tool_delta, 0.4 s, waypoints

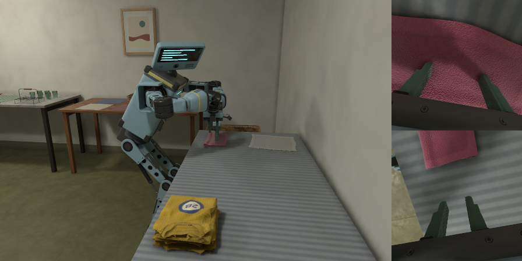R 100 475 1575, 3 98 17, 99 0 -15, 30. L 138 589 1793, 0 100 0, -15 0 -99, 80. Base. Camera 1388, 0 29 96, 100 1 0

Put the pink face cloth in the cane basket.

R500500500 L500500505500500501492
